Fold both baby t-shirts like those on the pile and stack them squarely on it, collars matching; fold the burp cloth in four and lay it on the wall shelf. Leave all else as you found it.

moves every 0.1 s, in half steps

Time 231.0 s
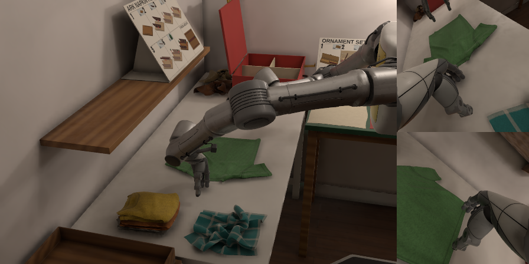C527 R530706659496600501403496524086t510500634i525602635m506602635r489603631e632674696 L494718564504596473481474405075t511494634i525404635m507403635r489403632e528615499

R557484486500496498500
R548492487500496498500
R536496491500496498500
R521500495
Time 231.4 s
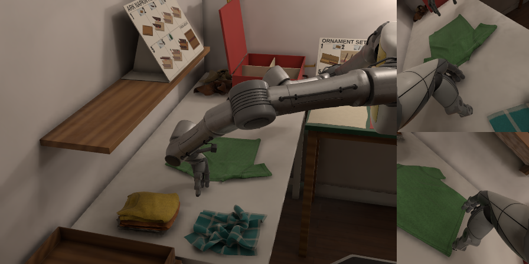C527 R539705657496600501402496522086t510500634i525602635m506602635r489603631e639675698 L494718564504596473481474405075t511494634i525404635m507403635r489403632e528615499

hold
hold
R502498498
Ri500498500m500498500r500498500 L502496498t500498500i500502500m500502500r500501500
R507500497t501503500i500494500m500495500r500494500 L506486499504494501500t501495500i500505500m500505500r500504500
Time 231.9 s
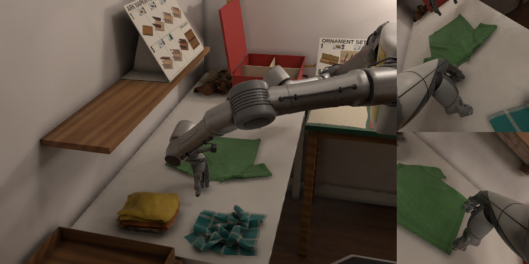C527 R540705657497600501402497522086t510500634i525602635m506602635r489602631e639674698 L494718564504596473481474405074t511494634i525404635m507404635r489404632e528615499

R510502497500502500500t501507500i500491500m500492500r500491500 L512472502506486501500t501492500i500508500m500508500r500508500
R515502494500506500500t502510500i500490500m500490500r500490500 L522458503510476503500t502490500i500510500m500510500r500510500
R517504494500506502500t502510500i500490500m500489500r500490500 L529450506512470504500t502489500i500511500m500511500r500510500
R515504494500504502500t502510500i500490500m500489500r500490500 L535456509512466504500t500497500i499502500m500501500r500506500
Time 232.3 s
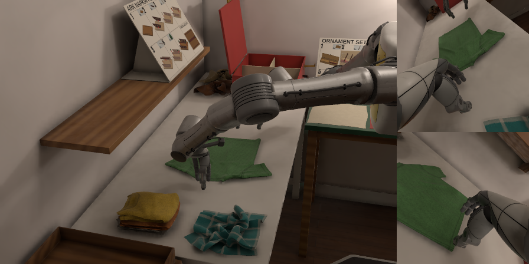C527 R542706656497600501403496524064t512510634i525590635m506590635r489590631e641676697 L497710565505598479496480402052t513483634i525416635m507415635r489414632e530608492

R510504497500502500500t502510500i500490500m500489500r500490500 L538468514510464503500t501485498i499509499m500504499r500506500
R507504497t502509500i500495500m500495500r500495500 L542478518509462505500t500501500i500503500m500502500r500502500
R504504499t500503500i500496500m500496500r500496500 L543482522507464505500t500499500m500505500r500502499
R504502499t500503500 L549484525505464505500t500498500i500502500m500501500
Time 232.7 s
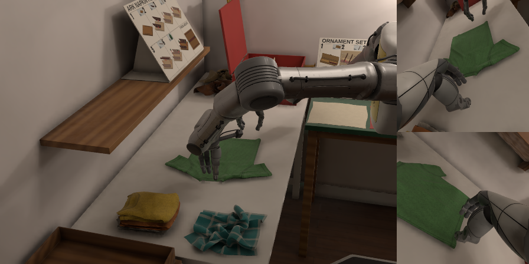C527 R543707656497600501403496525044t514520634i525581635m506581635r489581631e642677697 L505705569506599487523486404043t514479634i525421635m507419635r489419632e531596491

R504502499i500498500 L549484527505466505500t501482497i499509498m500503499r500501500
Rt501510498i500494499m500497499 L539486522504472503500t500501500i499500500m500500501
Rt500501500i501500500m500499500 L526492514502482502500t499506501i500496501m500501501
R502500498i500502500m500501500 L521496511500488502500
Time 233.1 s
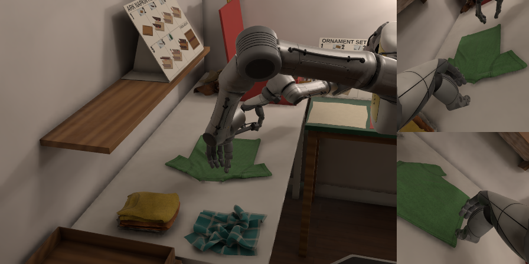C527 R544708656497600501403496525035t515526633i525576635m506578635r489580631e643677697 L513703574506599491542490410037t514475633i524423635m507420636r489420631e532583503

L520494513502488500500i501498500
Rm500501500 L521490521506488501500e499502504
L522494513502486502500e497518477
R503500496 L531498509497478504500e497514493
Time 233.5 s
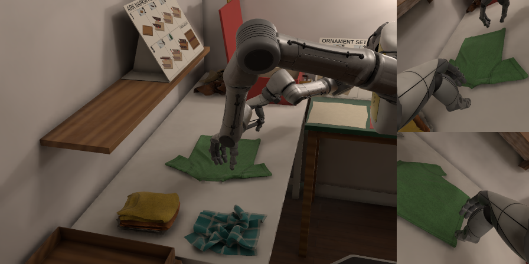C527 R544708656497600501403497525041t514522634i525580635m506579635r489580631e643677697 L517702578506600494551492414041t514478634i525421635m507421636r489420632e532581505

R503502496 L546498517499468504500e496510516
R504504499 L554496530503464507500e492518525
R504504501 L558496535503462507500e489534523
R502504498 L558500535503462507500e485550520
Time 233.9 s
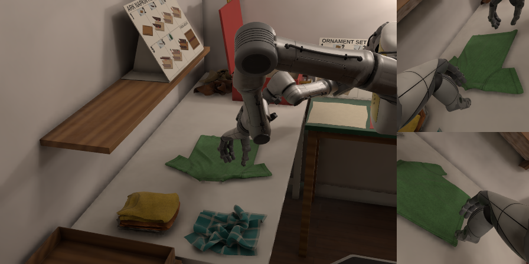C527 R544709656497600501403496525041t514522634i525580635m506579635r489580631e643678697 L526701583504600496570494429041t514478634i525421635m507421636r489420632e531584509

R503502496 L560504533503462507500e484566526
R505502495 L560510535505464507500e484580530
R505504495 L559514537505464507500e487580549
R505504497 L559520537503462507500
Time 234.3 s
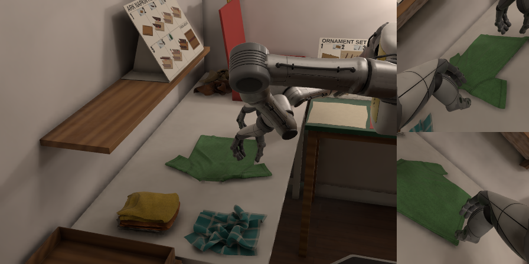C527 R545710655497600501403497525041t514522634i525580635m506579635r489580631e644678696 L538703590501600499587499450041t514478634i525421635m507421636r489420632e528598515

R505506497 L559528539503462507500
R507514497 L555542536503468507500
R505522497 L544554529503474507500e511592566
R503530496 L526554516501484504500e508592525
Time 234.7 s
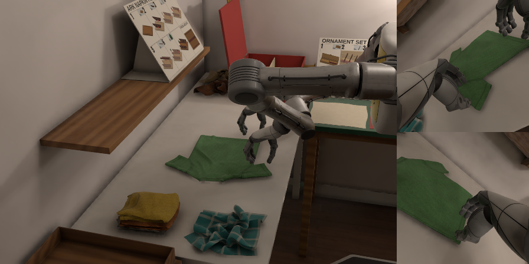C527 R545713655497600501403496525041t514522634i525580635m506579635r489580631e645680695 L548712598497600501596503472041t514478634i525421635m507421636r489420632e528615532

R503530496 L512544504
R503520496 L503524496
R502506498
hold
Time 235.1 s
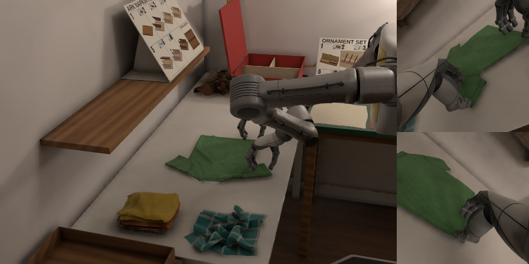C527 R546718654497600501403497525041t514522634i525580635m506579635r489580631e647681694 L549718598496600501597504475041t514478634i525421635m507421636r489420632e529623532

hold
R500498498
hold
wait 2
R502502498 L501502496
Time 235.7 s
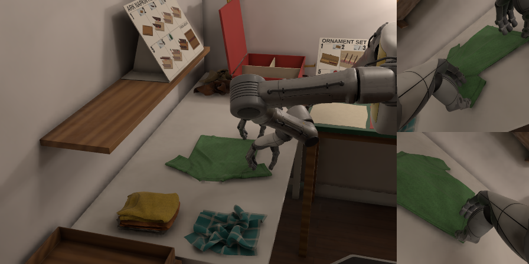C527 R546718655497600501403496525041t514522634i525580635m506579635r489580631e647681694 L549718598496600501597504475041t514478634i525421635m507421636r489420632e529623532

R502506498 L499508496
R502512498 L497512495
R502514498e500500500 L496514497
R502516498 L496516497
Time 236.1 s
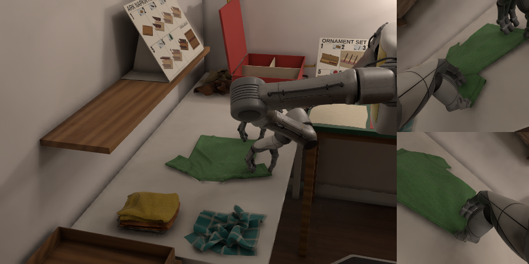C527 R546720655497600501403496525041t514522634i525580635m506579635r489580631e647682694 L548721598496600501597504475041t514478634i525421635m507421636r489420632e529625531

R502516500 L498518498
R502514498 L498514498
R502508498 L498510498
R500504498
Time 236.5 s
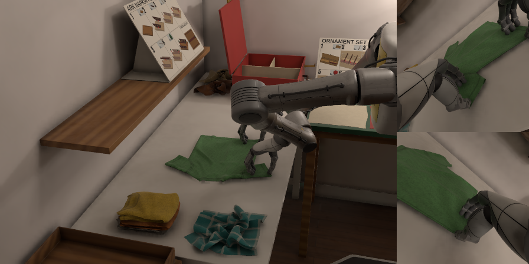C527 R546723655497600501403496525041t514523634i525580635m506579635r489580631e648682693 L548723598497600501597503474041t514478634i525421635m507421636r489420632e530627531

R500502498
hold
hold
Rt501504500i500497500m500497500r500497500 Lt500497500i500503500m500504500r500504500
Rt501505500i500496500m500495500r500495500 Lt501495500i500504500m500505500r500505500
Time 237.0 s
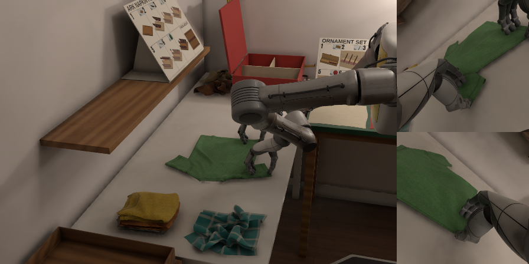C527 R546723655497600501403497525039t514523634i525578635m506578635r489578631e648682693 L548723598497600501597503474039t514478634i525422635m507423636r489422632e530627531

Ri500496500r500495500 Li500504500m500506500r500505500
Rt501505500i500496500m500495500r500495500 Li500504500m500506500r500505500
Rt501505500i500496500m500495500r500495500 Lt501496500i500504500m500506500r500505500
Rt501505500i500496500m500495500r500495500 Lt501496500i500504500m500506500r500506500
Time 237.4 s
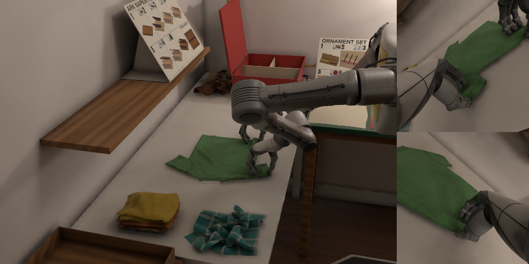C527 R546723655497600501403497525030t514526635i525573635m506572635r489571631e648682693 L548723598497600501597503474031t514476634i525428635m507430636r489429632e530627531

Rt501506500i500496500m500495500r500495500 Lt501495500i500505500m500506500r500506500
Rt501506500i500496500m500495500r500495500 Lt501495500i500504500m500506500r500506500
Rt501507500i500496500m500495500r500495500 Lt501494500i500505500m500506499r500506500
Rt501507499i500496500m500495500r500495500 Lt501494500i500505500m500506499r500506500
